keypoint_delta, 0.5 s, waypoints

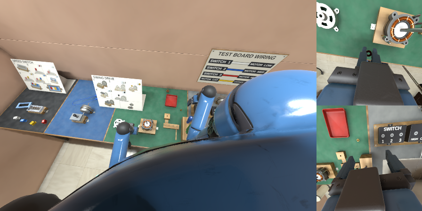R 280 692 395, 0 98 21, 100 0 -2, 94. L -181 782 216, 2 98 21, 99 0 -12, 18. Base. Camera 1740, 0 87 49, 100 0 0

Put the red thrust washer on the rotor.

R500500500 L573438559483499501517499496
